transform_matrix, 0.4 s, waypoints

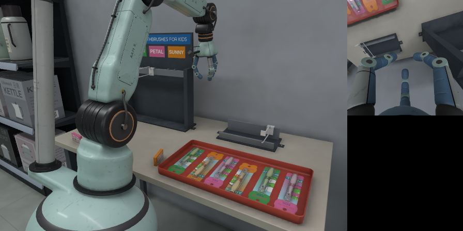R 514 -21 292, 14 0 -99, 70 71 10, 42, tips 0 -29 147, 25 14 147, -25 15 147. Base. Camera -431 -480 493, 78 53 -34, 55 -83 -3
matrix: -0.698 0.702 0.142 0.514 0.709 0.705 0.003 -0.021 -0.098 0.103 -0.990 0.292; gripper: 0.042; thumb: 0.000 -0.029 0.147; index: 0.025 0.014 0.147; middle: -0.025 0.015 0.147
base: 0.000 0.000 0.000

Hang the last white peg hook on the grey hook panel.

matrix: -0.623 0.778 0.083 0.551 0.781 0.625 0.000 -0.138 -0.052 0.065 -0.997 0.212; gripper: 0.043; thumb: 0.000 -0.029 0.146; middle: -0.026 0.015 0.147
